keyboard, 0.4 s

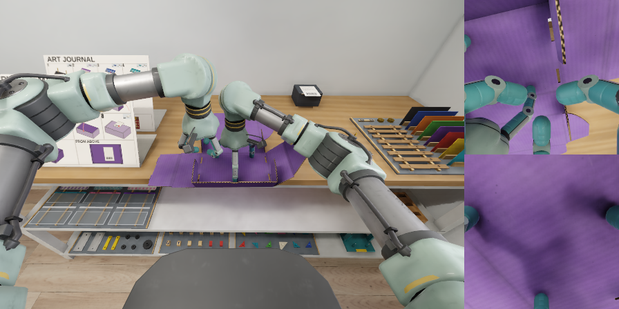R 9 457 456, 0 100 0, -86 0 -51, 130, tips 0 -72 147, 64 37 147, -63 36 147. L -84 368 422, -3 98 20, -95 3 -32, 30, tips 0 23 133, 20 -12 133, -20 -12 133. Base. Head 0 43. Camera 473, 0 68 73, 100 0 0

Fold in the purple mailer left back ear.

R> x15 thumb 0 -2 -1 L> a10 f6 w82 k2 e10 j4
